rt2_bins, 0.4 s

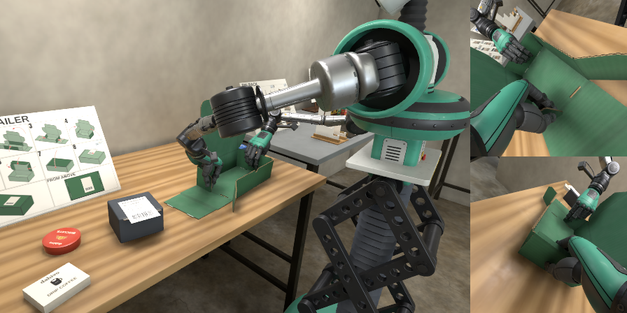R 469 -115 814, 0 10 -100, -2 99 10, 6, tips 17 57 120, 21 78 125, 4 79 125, -13 79 121, -27 80 109. L 500 161 815, 16 -1 -99, 15 99 1, 0, tips 15 -40 124, 23 -51 126, 5 -51 123, -10 -44 56, -22 -42 51. Base. Camera -142 920 1308, 54 -76 -36, -80 -60 6

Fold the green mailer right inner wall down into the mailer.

0 130 127 124 122 128 127 255 126 118 135 129 133 129 128 130 129 129 129 129 127 129 128 128 128 128 128 128 128 255 128 128 128 128 128 128 128 128 128 128 128 128 128 128 128 128 128 128
